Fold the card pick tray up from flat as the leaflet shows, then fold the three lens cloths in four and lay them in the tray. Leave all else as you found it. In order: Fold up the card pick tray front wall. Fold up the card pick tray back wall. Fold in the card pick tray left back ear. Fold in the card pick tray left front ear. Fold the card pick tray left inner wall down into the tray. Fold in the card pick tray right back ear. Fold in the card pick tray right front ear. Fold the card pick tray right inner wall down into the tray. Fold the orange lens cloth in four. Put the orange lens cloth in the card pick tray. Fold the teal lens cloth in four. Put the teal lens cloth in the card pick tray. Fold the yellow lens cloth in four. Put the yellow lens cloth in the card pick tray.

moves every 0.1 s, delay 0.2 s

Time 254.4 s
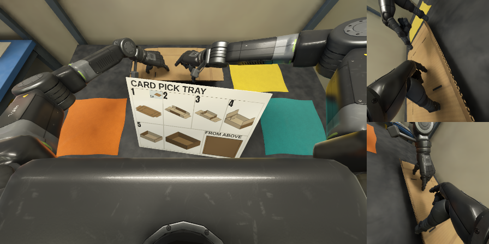C567 R500625369484598514427479565073t516487623i516606624m506543574r490541566l479539560e589551314 L465640386497594533401502485066t515510622i515402625m506456575r490460566l478461560e403578305 E500566

R501496507t498503501
R501497507
R501498506t497505501
R501497507t496505501 Li503503501
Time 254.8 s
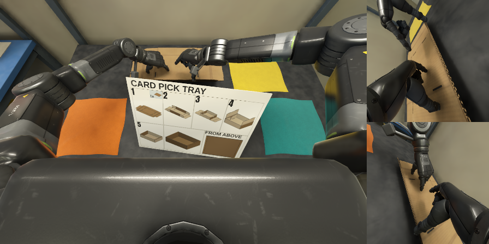C567 R500625372484598514428479566075t517485622i516606624m506543574r490541566l479539560e588549315 L465640386497594533401502485066t515510622i515402626m506456575r490460566l478461560e403578305 E500566

R501497507t496506502 Li503504501
R500498507t496506502
R501498507t496506502
Li503505502
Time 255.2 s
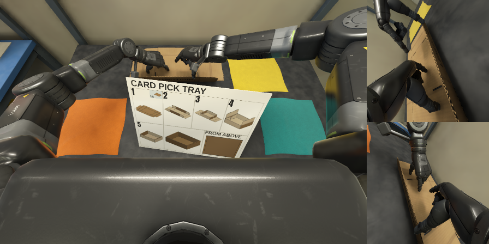C567 R500623374485598514428479566074t516486622i516606624m506543574r490541566l479539560e586547316 L465640386497594533401502485066t515510622i515403626m506456575r490460566l478461560e403578305 E500566

Rt496506501
R500501500
hold
Li503503501
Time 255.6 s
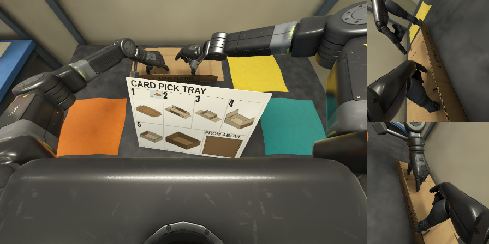C567 R500623376485598514428479566072t515488623i516606624m506543574r490541566l479539560e584545317 L465640386497594533401502485066t515510622i515403626m506456575r490460566l478461560e403578305 E500566

Rt499503501 Li502502500
R500500503 Li502501500
R501501505t500503501 Li503500500
R501501507
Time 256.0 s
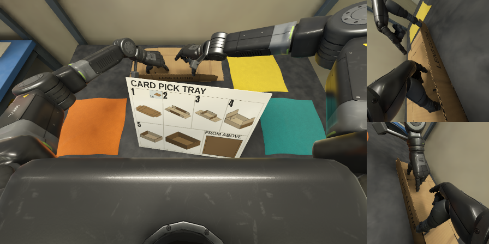C567 R500623376485598514428479566071t513489623i516606624m506543574r490541566l479539560e584546317 L465640386497594533401502485065t515510622i515404626m506456575r490460566l478461560e403578305 E500566

R501501507
R500501508t499503500
R500501508 Li503500500
R500502507t499504500
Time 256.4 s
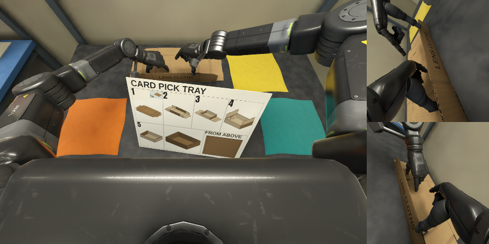C567 R500623378485598514428480566071t515488623i516606624m506543574r490541566l479539560e582544317 L465640386497594533401502485065t515510622i515403626m506456575r490460566l478461560e403578305 E500566

R500501507
R500501507
R500500507
R500501505 Li502501501
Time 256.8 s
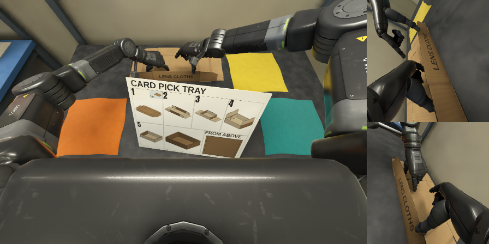C567 R500624381485598514428480566070t516490623i516606624m506543574r490541566l479539560e579542318 L465640386497594533401502485065t515510622i516403626m506456575r490460566l478461560e403578305 E500566

hold
hold
hold
Rt497503501
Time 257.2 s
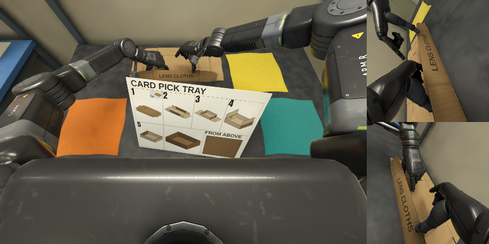C567 R500624383485598514428479566070t516489622i516606624m506543574r490541566l479539560e577541319 L465640386497594533401502485065t515510622i515403626m506456575r490460566l478461560e403578305 E500566

Li503500500
Li503499500
R500499499
Li503499500
Li503499500
Rt497504500 Li503498500
hold
Li502498499
hold
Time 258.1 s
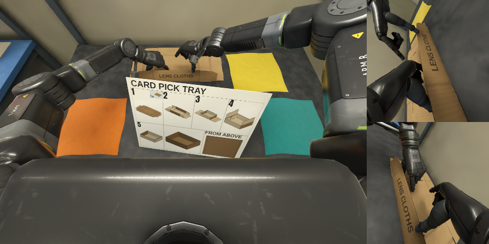C567 R500624383485598514428479566071t515489623i516606624m506543574r490541566l479539560e577541319 L465640386497594533401502485065t515510622i516402626m506456575r490460566l478461560e403578305 E500566

Rt499503501
hold
Li501501501
Rt499503501 Li501502501
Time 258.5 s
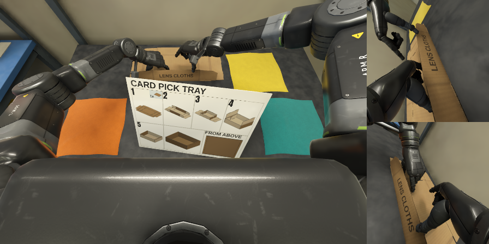C567 R500624383485598514428479566070t515490622i516606624m506543574r490541566l479539560e577541319 L465640386496594533401501485067t515510622i516400625m506456575r490460566l478461560e403578305 E500566

Rt499503500 Li501503501
L501506497499500500500i501504501
hold
Rt499503501
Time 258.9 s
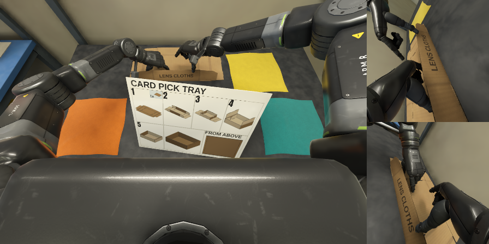C567 R500624383485598514428479566070t515489622i516606624m506543574r490541566l479539560e577541319 L465640386496594533401501485067t515510622i516400625m506456575r490460566l478461560e403578305 E500566

Rt499503501 Li501505501
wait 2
R500501500e500503500 L500505498496500500500i502506502
R500502501e500505500 L500505499492500499500
R500503503t499503500e501509500 L500505499490499499500i502507502
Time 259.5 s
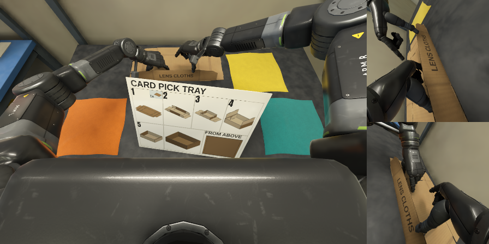C567 R500624383485598514428479566070t515489623i516606624m506543574r490541566l479539560e577541319 L465640386497595532401502485067t514511622i515401625m506456575r490460566l478461560e403578305 E500566

R500503504t498503500e502512500 L500505499489499499500
R500503505t498503501e502513500 L500505499490500499500i502506501
R500504504e503512499 L500505499490500499500i502505501
R501504504e503512499
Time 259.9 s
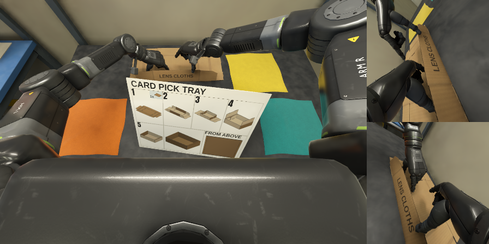C567 R500625384485598514428479566070t515490622i516606624m506543574r490541566l479539560e577544319 L465640386498597523401502484066t515510622i515402626m506456575r490460566l478461560e407578307 E500566

R501504504e503514499 L500506497496500500500
R501504503t498503500e501512500
R500505503e499509500
hold
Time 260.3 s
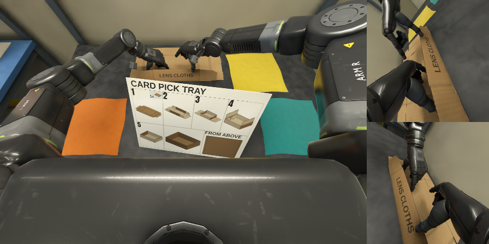C567 R500626386485598514428479566070t516490623i516606624m506543574r490541566l479539560e578548319 L465640386500599514401502484066t515510622i515402626m506456575r490460566l478461560e411577309 E500566

Rt499503501
hold
hold
R500502500 L498495498
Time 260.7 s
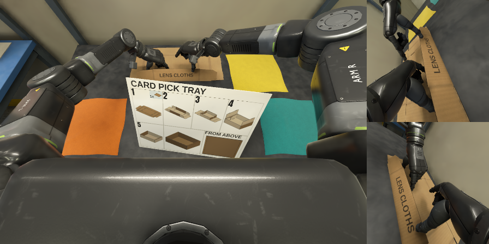C567 R500627387485598514428479566069t515491623i516606624m506543574r490541566l479539560e577549319 L465640386500599514401502484066t515510622i515402626m506456575r490460566l478461560e411577309 E500566

R500504501t499502500 L496484500
R500505502 L492471505t500500501
R500506502 L488464508t498503501i499492498
R500506502 L484465508t497503500i498489497
R500504502t500498500 L483471505t498502500i498490497
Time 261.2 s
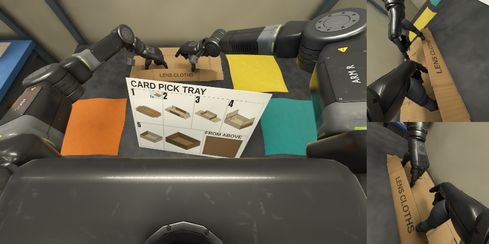C567 R500628387485598514428480566069t515491623i516606624m506543574r490541566l479539560e577550318 L464635386499599513401501484062t518509623i517407627m506456575r490460566l478461560e410575309 E500566

R500503501500500500500t501496500 L488482502i499495499
R501504501t500497500 L495492499
R500503501 Li500499500
R501502501
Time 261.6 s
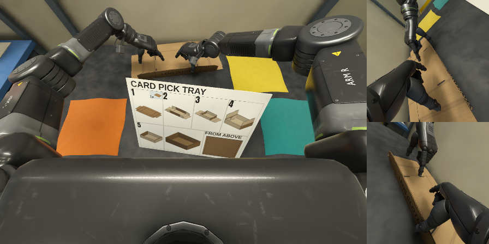C567 R500630388485598514428479566071t515489623i516606624m506543574r490541566l479539560e577553318 L458624389499599513401501484071t515512623i515395624m506456575r490460566l478461560e407570310 E500566

Rt499502500
hold
Rt499503500
hold
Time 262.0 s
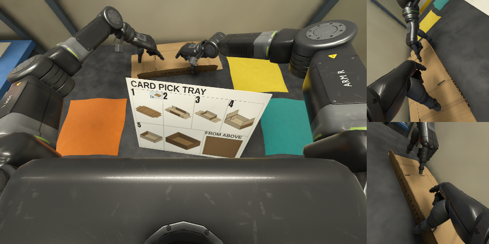C567 R500631389485598513428480566072t516487623i516606624m506543574r490541566l479539560e576555318 L457624389499599513401501484072t515512623i515394624m506456575r490460566l478461560e407570310 E500566

Rt499503500
Rt499503501
hold
Rt499502501
hold
Rt499501500
R501497492 L501502502502499501500
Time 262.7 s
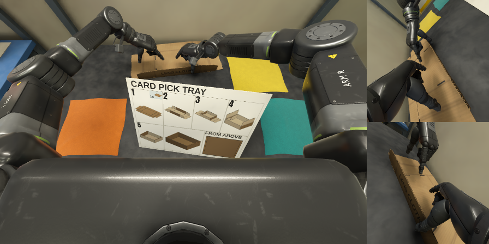C567 R500631389485598514428480566068t516492623i516606624m506543574r490541566l479539560e576555318 L458624389499599513401501484072t515512623i515394624m506456575r490460566l478461560e407570310 E500566

R504493480e511485498 L503508508505499501500
R504491471e519487495 L504514512508498502500
R500492468500499500500t500497500e519495494 L505516513509498502500
R497495469499499499500t500496500 L505517513509498502500
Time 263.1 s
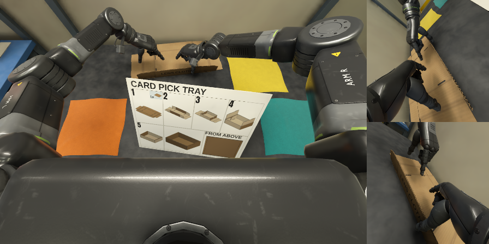C567 R501631386485598514428480566067t515493623i516606624m506543574r490541566l479539560e578552318 L458625390499599516401501484072t515512623i515394624m506456575r490460566l478461560e408570310 E500566

R495495471t500496500 L504517513509498502500
R496496472499500499500 L503516511508498501500
R496496471499500499500 L501515505
R496495471 L501514501e506504501
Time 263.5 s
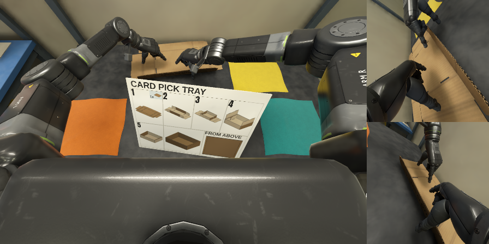C567 R500628375486598513427480565071t515488623i516606624m506543574r490541566l479539560e585552315 L459632396496596527402501481072t515512623i515394624m506456575r490460566l478461560e411574310 E500566

R495495472499499499500 L501512499
R496496478 L500509499
R498497487 L500505499
hold
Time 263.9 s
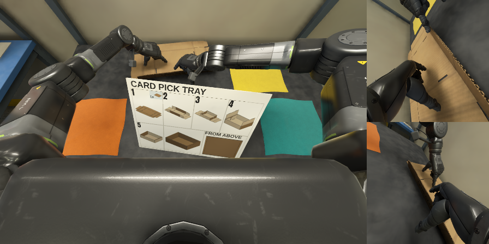C567 R498627364487598512427482566072t515488623i516606624m506543574r490541566l479539560e590556313 L460638398495595530402501480072t515512623i515394624m506456575r490460566l478461560e413576310 E500566

hold
hold
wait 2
R500500499
hold
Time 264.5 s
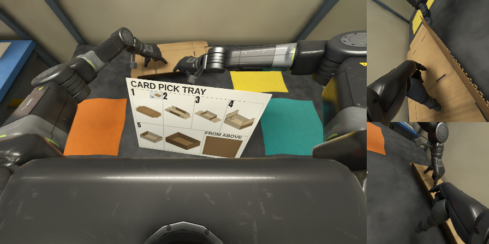C567 R498626361487598512426483565072t515488623i516606624m506543574r490541566l479539560e591556312 L460640398495595531402501480072t515512623i515394624m506456575r490460566l478461560e414577310 E500566

R500500498
hold
hold
hold
L500501499
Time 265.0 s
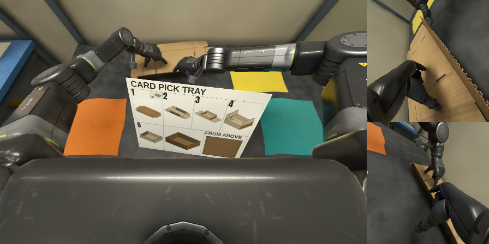C567 R498627361487598512426482565072t515488623i516606624m506543574r490541566l479539560e591556312 L460640398495595531402501480072t515512623i515394624m506456575r490460566l478461560e414577310 E500566

L500504499
L501507498
L500508498
L500509498
hold
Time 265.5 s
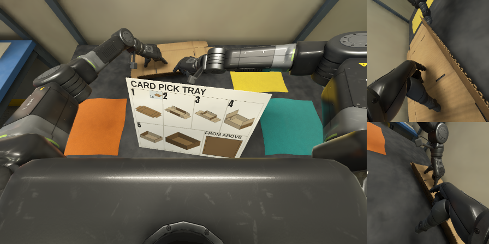C567 R498627361487598512426482565072t515488623i516606624m506543574r490541566l479539560e591556312 L460640398495595531402501480073t514513623i515394624m506456575r490460566l478461560e414577311 E500566

Lt502497501
L498509498t503497501
Lt503496502
L499508496i502499500
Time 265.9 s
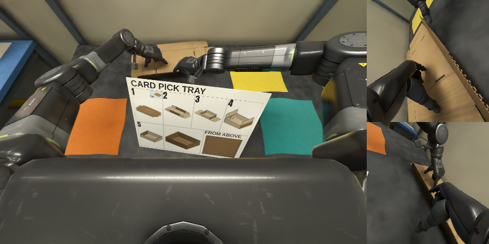C567 R498627362487598512426482565072t515488623i516606624m506543574r490541566l479539560e591557313 L460641399495595531402501480074t513515622i514395624m506456575r490460566l478461560e415578311 E500566

L500508494499501500500t504495502
L501508491499502500500
L503508488499504500500t506495502
L504507486499504500500i504500501
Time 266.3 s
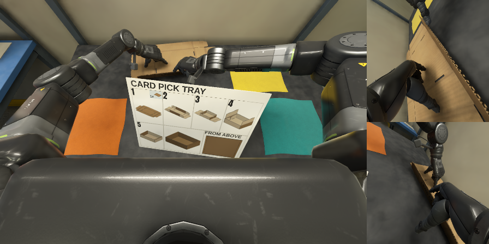C567 R498627362487598512426482565072t515488623i516606624m506543574r490541566l479539560e591557313 L460641398494595531402501480073t512514622i513394623m506456575r490460566l478461560e414578311 E500566

R500498499 L504507485499504500500t509495502
L503507486499504500500i505502501
L503508486499504500500t510494502
L503508486499504500500
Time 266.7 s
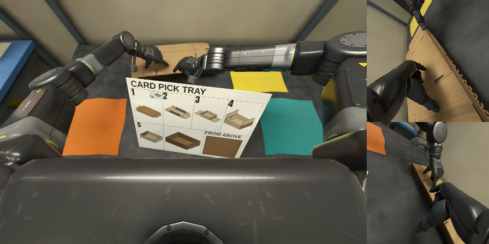C567 R498627361487598512426482565072t515488623i516606624m506543574r490541566l479539560e591556313 L461641395495595532401501484074t512514622i514393623m506456575r490460566l478461560e411578309 E500566

L503508485498504500500t510493503i505503502
L504508485498504500500i505504502
L504509486498504499500t510493503
L504509486499504499500
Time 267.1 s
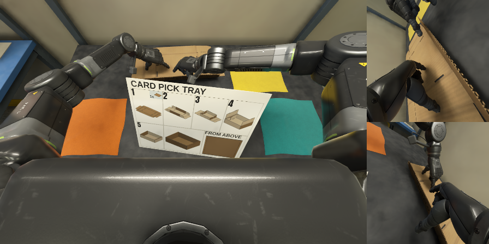C567 R498627362487598512426482565072t515488623i516606624m506543574r490541566l479539560e591556313 L462641391497595532401500489074t513513622i515392623m506456575r490460566l478461560e409579308 E500566

L503509486499504500500t509492503i504504502
L503508485499504500500t510492503i504504502
L503508487498503500500i504505502
Lt510492503
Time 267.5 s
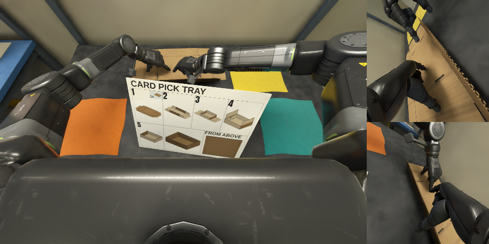C567 R498627362487598512426482565072t515488623i516606624m506543574r490541566l479539560e591556313 L464641388498594533400501493074t515513622i515393623m506456575r490460566l478461560e407579306 E500566

hold
Lt509491503
Li503505502
hold
Li503506502
Li503507502
Lt508490503
R506500503 Li502509503
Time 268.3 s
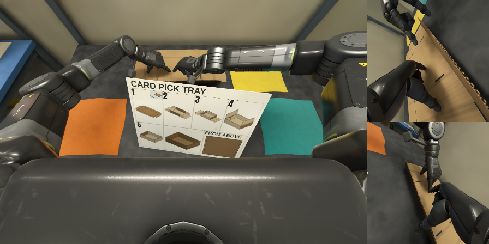C567 R498627362487598512426482565072t515488623i516606624m506543574r490541566l479539560e591556313 L464641386499595532400501495073t515513623i516393623m506456575r490460566l478461560e406579306 E500566

R513501508 Li502510503
R518501512500501500500 L500509495i502511503
R519501512 Lt509489503i502512503
R513499513 Li503513503
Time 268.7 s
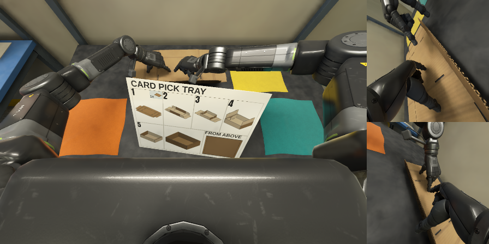C567 R500627363487598512426482565072t515488623i516606624m506543574r490541566l479539560e592556312 L465640386499595532400501495073t515513623i516394623m506456575r490460566l478461560e406579306 E500566

R506498513e496489503 L499508495i503514504
R500496512e492489505 Lt508488503
R499495510 Li502512503
R499496508
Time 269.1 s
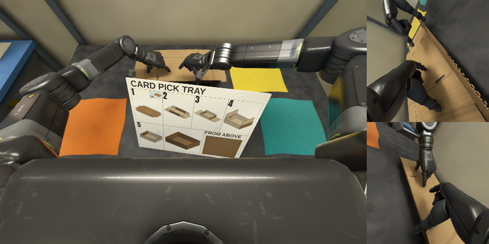C567 R505627368487598512427482566072t515488623i516606624m506543574r490541566l479539560e592553312 L465640386499595532400501495072t516513623i515396624m506456575r490460566l478461560e405580306 E500566

R500496508 Lt508489503
R500497508
R500497509
R500498509 Lt507489503
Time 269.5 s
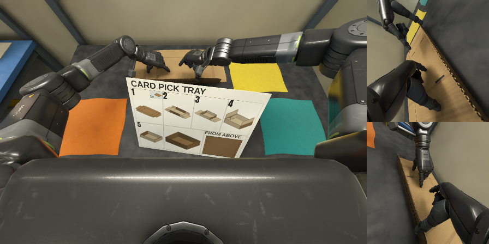C567 R505626372487598512427483566073t516487623i516606624m506543574r490541566l479539560e590550314 L465640386500595532400501495070t516512623i515398625m506456575r490460566l478461560e406580306 E500566

R500498509t498502500
R500499509t498502501
R499500508
R499500508t497503501
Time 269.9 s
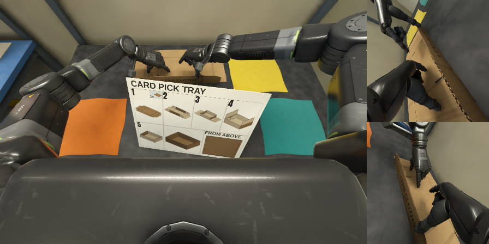C567 R505626375487598512427483566073t516487623i516606624m506543574r490541566l479539560e588548315 L465640386500595532400501495070t516512623i515398625m506456575r490460566l478461560e406580306 E500566

R500501508
R500502509t497504501e492496503
R500503508
R500503508t497504501 Li503510503
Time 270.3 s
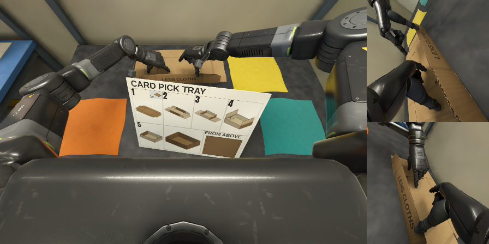C567 R505626378487598511427483566073t516486623i516606624m506543574r490541566l479539560e585548316 L465640386500595532400501495070t515512623i515398625m506456575r490460566l478461560e406580306 E500566

R500503507t497504501
R500504507
R499505507 Lt507490503
R500506507 Li503510502
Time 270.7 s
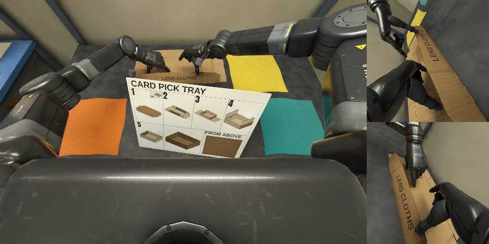C567 R505627382487599511427483566072t516487623i516606624m506543574r490541566l479539560e583547317 L465640386499595532400501495069t515512623i515398625m506456575r490460566l478461560e406579306 E500566

R500506506t497504501
R500506505 Li503509502
R500507505
R500508505 Lt506491503i503510503
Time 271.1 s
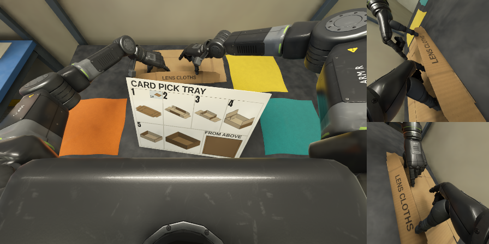C567 R505628384487599511427483566072t515487623i516606624m506543574r490541566l479539560e581550318 L465640386500595532400501495069t516511623i515399625m506456575r490460566l478461560e406580306 E500566

R500508504
R500509503
R501510503t497506501 L499508497t506492502i503510502
R501512503 L499509497i503509502
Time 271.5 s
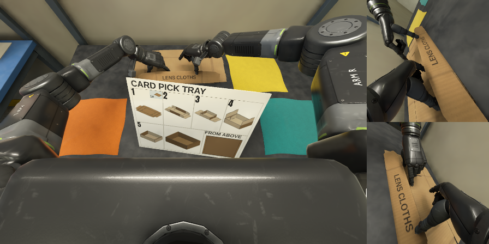C567 R504630386487599511427483566073t515486623i516606624m506543574r490541566l479539560e580553318 L465640386500595532400501495068t515511623i515399625m506456575r490460566l478461560e406580306 E500566

R502513503 Lt506493502i503508502
R502513502t496510502
Rt495510502
Rt494509501 Lt507494502
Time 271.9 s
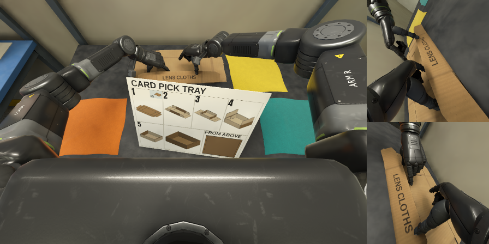C567 R504631388488599511427484567075t517484622i516606624m506543574r490541566l479539560e579555319 L465640387500595532400501495068t515511623i515400625m506456575r490460566l478461560e406580306 E500566

Rt493508501
L500510498
Rt491508501 Lt507495502
R501508501t491508501 Li503507502
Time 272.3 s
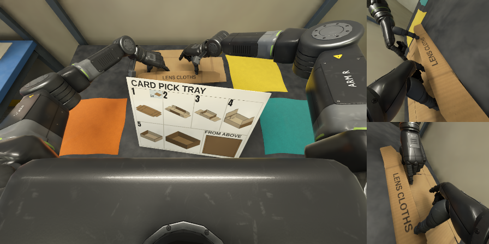C566 R504632388489599510427485567074t517485622i516606624m506543574r490541566l479539560e578555319 L465640387500595532400502495067t515511623i515400625m506456575r490460566l478461560e406580307 E500566

R501507501
R501505501 Li503506501
Lt506496501
R501505501 Li503505501
Rt492507501
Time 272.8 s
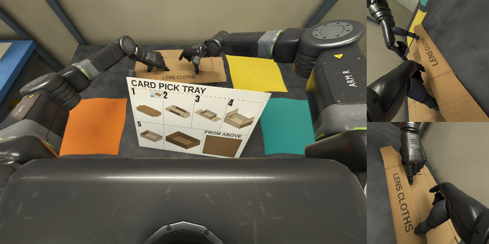C567 R505631388489599510427485567074t516486622i516606624m506543574r490541566l479539560e579555319 L465640387500595532400502495068t516511623i515401626m506456575r490460566l478461560e406580307 E500566

R501504501
Li504506502
R501504501502499501500
Rt493507501 Li503507502
hold
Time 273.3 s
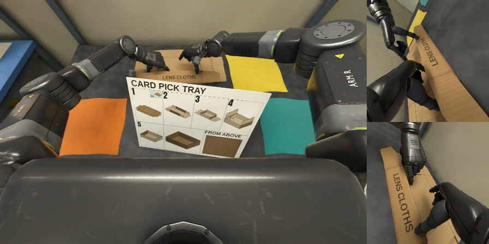C567 R504631388488599510427484567074t515486622i516606624m506543574r490541566l479539560e579554319 L465640387500595532400502495068t516512623i515400625m506456575r490460566l478461560e406580306 E500566

Rt494507501 Li503507502
Rt495507500 Lt505495501
hold
hold
Rt497505501 Lt504495501
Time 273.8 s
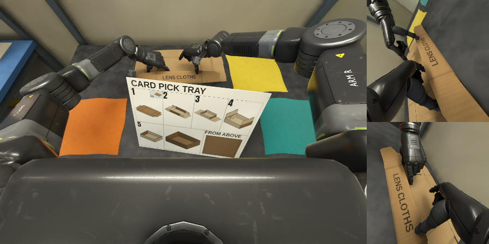C567 R505631388489599511427484567073t515487622i516606624m506543574r490541566l479539560e579554319 L465640387500595532400502495068t516512623i515401626m506456575r490460566l478461560e406580306 E500566

Rt498505501 Li504506501
R500504501t497506501 Lt504496501i504505501
Rt496506501
Rt497505501 L499510497t503496501
